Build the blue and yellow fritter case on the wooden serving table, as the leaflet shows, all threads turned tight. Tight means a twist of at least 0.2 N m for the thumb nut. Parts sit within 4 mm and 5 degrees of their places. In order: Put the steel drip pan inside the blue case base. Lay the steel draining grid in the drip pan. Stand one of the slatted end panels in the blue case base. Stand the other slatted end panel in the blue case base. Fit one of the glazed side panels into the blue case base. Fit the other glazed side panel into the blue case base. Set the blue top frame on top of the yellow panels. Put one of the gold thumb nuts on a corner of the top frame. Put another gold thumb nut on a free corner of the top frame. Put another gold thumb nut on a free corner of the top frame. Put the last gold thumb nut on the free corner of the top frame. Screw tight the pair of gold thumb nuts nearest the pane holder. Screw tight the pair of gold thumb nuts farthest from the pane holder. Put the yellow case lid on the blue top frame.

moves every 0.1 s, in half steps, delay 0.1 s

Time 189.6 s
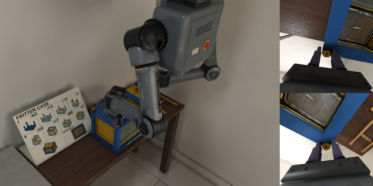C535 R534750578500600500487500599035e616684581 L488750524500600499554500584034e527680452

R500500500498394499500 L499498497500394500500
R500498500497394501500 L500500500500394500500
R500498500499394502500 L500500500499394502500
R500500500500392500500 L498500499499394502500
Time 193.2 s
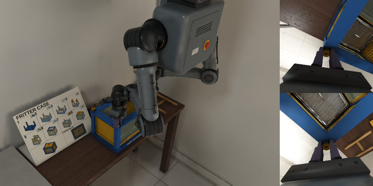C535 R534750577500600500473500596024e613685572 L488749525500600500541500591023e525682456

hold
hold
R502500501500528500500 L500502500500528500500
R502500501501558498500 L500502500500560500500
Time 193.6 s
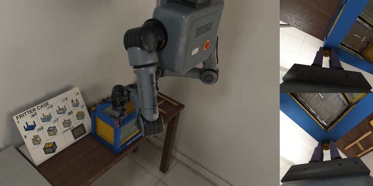C535 R534750577500600500476500597024e613685572 L488749525500600500544500590023e525682456

R502500501501582498500 L500502500500584500500
R500500500500600500500 L498502499500600500500
R500500500500608500504 L498502499500608500500
R500500500500608500500 L498502499500610500500
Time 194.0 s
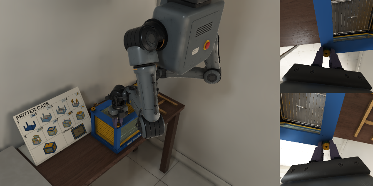C535 R534750578500600500541500591023e617684573 L488749525500600500590500544023e526681452

R500500500500608500500 L498502499500610500500
R498500499500608500500 L498500499500610500500
R498500499500608500500 L497500498500610500500
R498500499500608500500 L497500498500610500500
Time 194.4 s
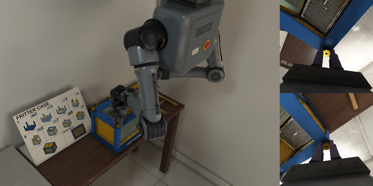C535 R534750578500600500595500531023e621683574 L489749525500600500593500464023e527679448

R498500499500608500500 L497500498500610500500
R498500499500608500500 L497500498500610500500
R498500499500606500500 L496500500500610500500
R498500499500606500500 L496500500500610500500
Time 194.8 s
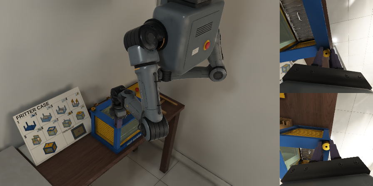C535 R534750578500600500587500450023e623682575 L489749525500600500536500407023e528677445

R498500499501606498500 L496500500500610500500
R498500499501606498500 L496500500500608500500
R498500499500608500500 L495500501500610500500
R497498501500608500500 L495500501500610500500
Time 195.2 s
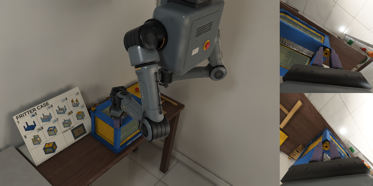C535 R534750578500600500522500402023e623682578 L489749524500600500456500410023e528677445

R497498501500606500500 L495500501500610500500
R497498501500606500500 L496500502500610500500
R497498501500606500500 L496500502500610500500
R497498501500606500500e476508505 L496500502501610498500e495512525
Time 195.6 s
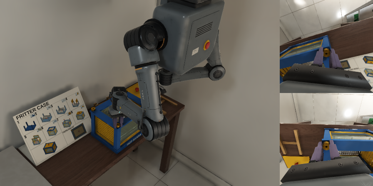C535 R534750577500600500443500418023e622683579 L489749524500600500404500473023e528678446

R497498501500606500500 L496500502501608498500
R497498501500608500500 L496500502500610500500
R497498501500608500500 L498500503500610500500
R497498501500606500500 L498500503500610500500
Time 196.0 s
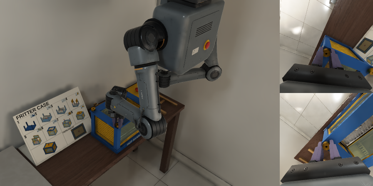C535 R534750577500600500401500486023e617684580 L488749524500600500415500552023e526680451

R497498501500606500500e485506505 L499500502500610500500e491508516
R497498501500606500500e493502505 L499500502500610500500e500504507
R499498502500608500500e497500505 L499500502500610500500e501502505
R499498502500608500500e499500506 L499500502500608500500e502500504
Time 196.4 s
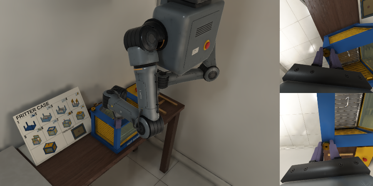C535 R534750577500600500423500564023e614685580 L488749524500600500482500598023e524682453

R500498500500608500500e499500506 L500500500500608500500e503500502
R500498500500606500500e500498504 L500500500500608500500e502500504
R500498500500606500500e499498506 L498500499500608500500e501500503
R500498500500602500511e496500507 L498500499500602500511e503500502
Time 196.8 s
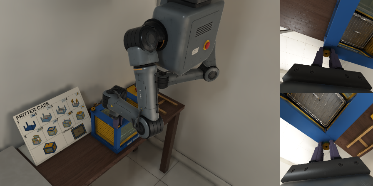C535 R534750578500600500494500600023e614685580 L488749525500600500560500580023e523682453

R500498500500578500500e496500507 L498500499500576500500
R500498500500548500500 L498500499500548500500e505498503
R500498500500522500500 L498500499500522500500
R500500500 L498500499500506500500
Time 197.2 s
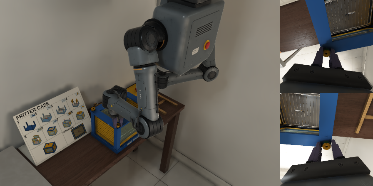C535 R534750577500600500544500590034e613685580 L488750525500600500591500540030e523682453

L500500500
hold
hold
hold
R500500500500474500500 L500500500500472500500
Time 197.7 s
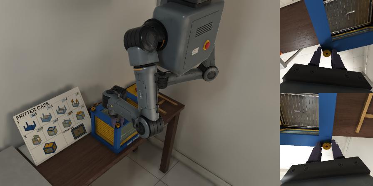C535 R534750577500600500545500589034e612686581 L488749524500600500592500540034e523682453

R500500500500444500500 L500500500500442500500
R500500500500418500500 L503500499500418500500
R500500500500400500500 L500498500500402500500
R500500500500394500500 L500500500500396500500
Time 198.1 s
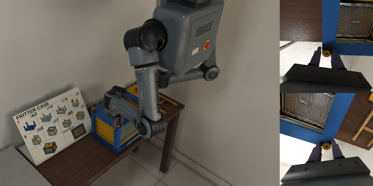C535 R534750577500600500507500600034e615685581 L488750525500600500569500572034e526681452

R500500500500394500500 L499500502500394500500
R500500500500394500500 L500498500500394500500
R500498500500394500500 L500498500499394502500
R500498500499394502500 L500500500499392502500
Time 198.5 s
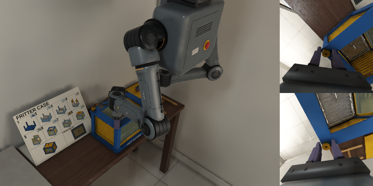C535 R534750578500600500432500573034e619683580 L488749525501600500495500600034e529679449

R500500500497394501500 L498500499500392500500
R501500498498394499500 L500500500500394500500
R500500500500392500500 L502500501499394502500
R499500502500392500500 L498500499499394502500
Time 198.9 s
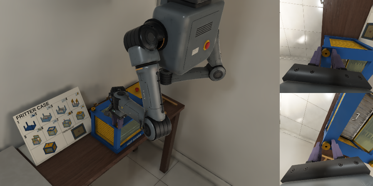C535 R534750577500600500400500499034e622682578 L488749525501600500423501563034e530678447

R500500500500394500500 L498500499502394501500
R500500500499394502500 L502500501502394501500
R500500500499394502500 L502500501500394500500
R498500499500394500500 L498500499498394499500
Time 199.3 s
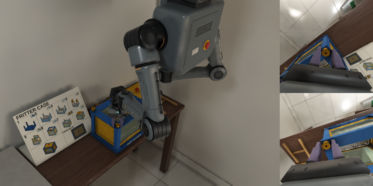C535 R534750578500600500433500426034e624682577 L488749525500600501401500486034e529677445

R500500500500394500500 L500500500498394499500
R500500500500394500500 L500500500500392500500
R501500498500394500500 L498500499499392502500
R500500500500394500500 L499500502499394502500
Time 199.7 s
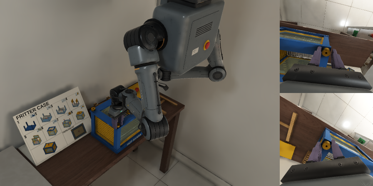C535 R534750577500600500510500400034e623682575 L488749524500600500444500417034e528678447

R498500499500392500500e475508488 L500500500500394500500e490512522
R500500500500392500500 L500500500500394500500
R501500503500394500500 L500500500500394500500
R498500499500394500500 L498500499500394500500
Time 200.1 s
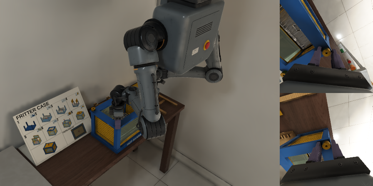C535 R534750578499600500580501440034e619684574 L488749525500600500522500403034e526680451

R500500500501394498500 L501502498498392499500e493506517
R500500500501394498500e480504491 L499500502498392499500e491502504
R498500499498394499500e492502491 L498500499499394502500e497500498
R501502498498394499500e499500495 L503500499500394500500e499500497
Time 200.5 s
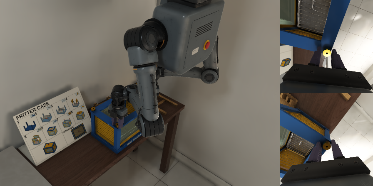C535 R534749578500600500598500518034e614685573 L488749525500600500587500451034e525682454

R503500499500392500500e498502499 L502500501500394500500e500502500
R500500500500392500500e500502500 L500500500500394500500e499502502
R499500502500392500500e500500500 L500500500500392500500e500500500
R501500498500392500500e502500501 L500500500500392500500e499500502
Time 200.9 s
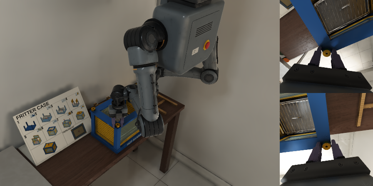C535 R534750578500600500553500585034e613685572 L488749524500600500595500530034e525682454

R500500500500398500484e499500502 L500500500500398500484e499502506
R500500500500424500500 L500500500500422500500
R500498500500454500500e500500500 L500500500500452500500
R500500500500478500500 L500500500500478500500e495500497
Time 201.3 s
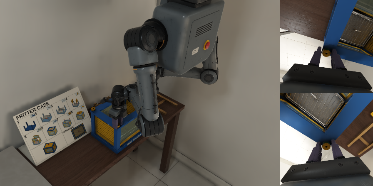C535 R534750577500600500483500599034e613685573 L488749524500600500550500586034e526682456

hold
hold
R500500500500500500492
L498500499500500500493
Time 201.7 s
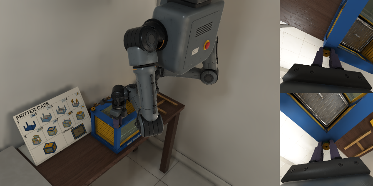C535 R534750577500600500474500596024e613685572 L488749524500600500542500591023e525683455

L498500499500500500504
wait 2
R502500501500528500500 L498500499500528500500
R500500500500558500500 L498500499500558500500
R500500500500578500500 L498500499500578500500
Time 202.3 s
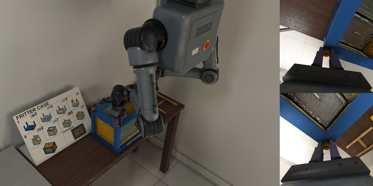C535 R534750577500600500488500599024e614685572 L488749525500600500555500584023e525682455

R500500500500594500500 L498500499500594500500
R500500500500602500500 L498500499500602500500
R501500498500602500500 L498500499500602500500
R501500498500602500500 L498500499500602500500
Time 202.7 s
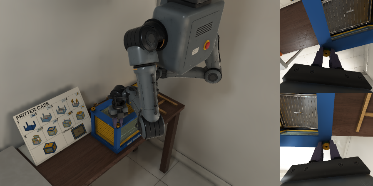C535 R534750578500600500556500583024e618684573 L488749525500600500596500528023e525680451

R501500498500602500500 L498500499500604500500
R499500497500602500500 L497500498500602500500
R499500497500602500500 L497500498500602500500
R499500497500602500500 L497500498500604500500
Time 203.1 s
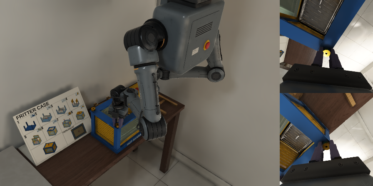C535 R534750578500600500598500520024e621683575 L489749525500600500588500453023e526679447

R499500497500602500500 L496500500500604500500
R498500496499602502500 L496500500500602500500
R498500496499602502500 L496500500500602500500
R497500498499602502500 L496500500500602500500
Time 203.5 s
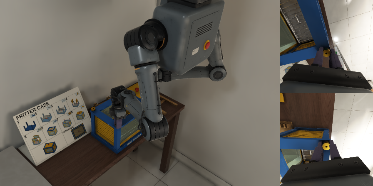C535 R534750578500600500584500445024e623682576 L489749525500600500529500404023e528677445

R497500498500602500500 L496500500500602500500
R497500498500602500500 L496500500500602500500
R497500498499602502500 L496500500500602500500
R496500500499602502500 L495500501500604500500
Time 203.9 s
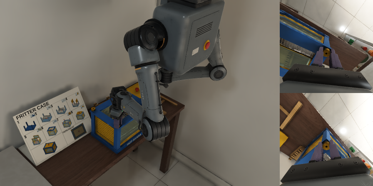C535 R534750578501600500522500402024e623682578 L489749524500600500454500411023e528677445

R496500500500602500504 L495500501500604500500
R496500500500602500500 L495500501500602500500
R496500500500604500500 L496500502500602500500
R496500500500602500500e478508506 L496500502500602500500e495512525
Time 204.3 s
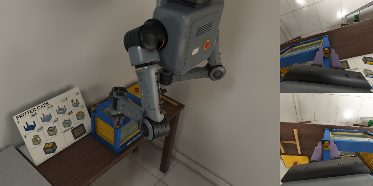C535 R534750577501600500446500416024e622682579 L489749524500600500405500470023e528678446

R497500501502602501500 L496500502500602500500
R497500501502602501500 L496500502500602500500
R497500501500602500500 L496500502500604500500
R497500501500600500500 L497500501500606500500
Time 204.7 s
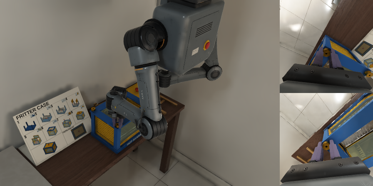C535 R534750577500600500402500478024e618684581 L488750524500600500410500544024e527680450

R497500501500600500500 L497500501500606500500
R497500501500602500500e488502493 L499500502500606500490e487504506
R497500501500604500500e498500492 L499500502500606500490e489498496
R498500499500604500490 L497500501500604500500e493500496
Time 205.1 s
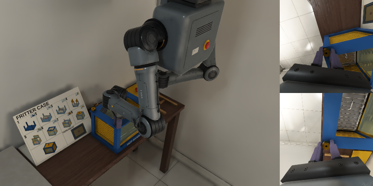C535 R534750578500600500415500552026e614685581 L489750524501600500468500595024e525682454

R499500502500598500490e499502502 L497498501500598500490e501500498
R500500500500574500500 L502498501500576500490
R502500501500548500500 L500500500500550500500e503500499
R500500500500526500500 L498500499500524500500
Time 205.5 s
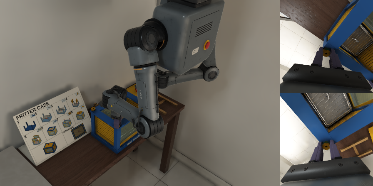C535 R534750578500600500461500592025e613685580 L488749525500600500531500595024e524682454

L500500500500506500504
hold
hold
hold
R500500500500530500500e506498506 L501500498500528500500
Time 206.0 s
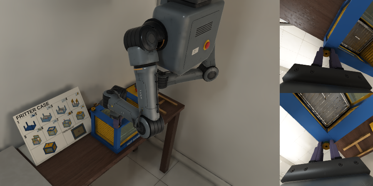C535 R534750578500600500468500595025e613685580 L488749525500600500537500593023e524682453

R500500500500560500500e506498506 L501500498500558500500e499502502
R500500500500570500500e502498501 L498500499500570500500e503498499
R498500499500570500500 L501500498500570500490
R500500500500568500500e496500502 L498500499500570500500e496500500
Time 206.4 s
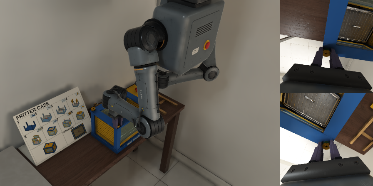C535 R534750578500600500509500600024e614685581 L488749525500600500570500571026e524682454

R498500499500562500514e501500503 L498500499500566500512e504498500
R500500500500542500500 L499500497500540500500
R501500498500518500500
hold
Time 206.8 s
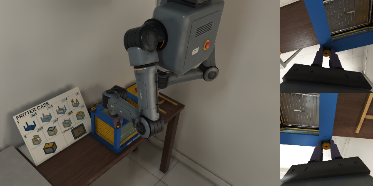C535 R534750578500600500544500590034e613685581 L488749525500600500592500539023e524682454

hold
hold
hold
hold
R497484501 L500486500e538498515
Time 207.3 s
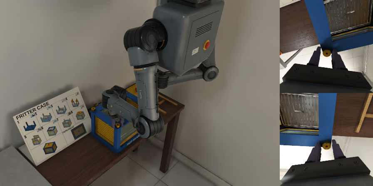C535 R534750577500600500545500589038e613685581 L488749524500600500592500540038e524682454

R499470502 L500472500e571494534
R501468505 L502468504e568494541
R501472498 L500472500
R499484497 L499484497
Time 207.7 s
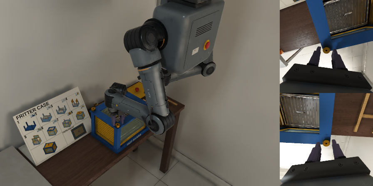C535 R534744578500600500545500589038e611684592 L488744525500600501592499540038e535681460

hold
hold
R500500500
B501499500
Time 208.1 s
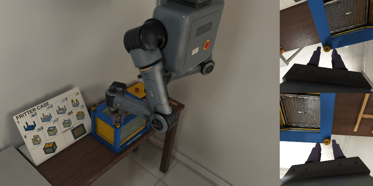C535 R534743577500600500545500589038e611684596 L488743524500600500592500540038e539680463

B509496500
B522490499
B535485499
B542482499
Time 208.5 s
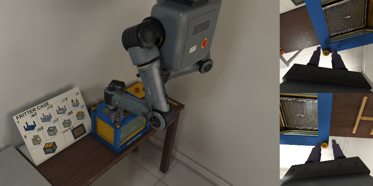C535 R531743583500600500545500589038e609684600 L485743530500600500592500540038e537680467

B541482499
L500500500 B532485499
B518492499
hold
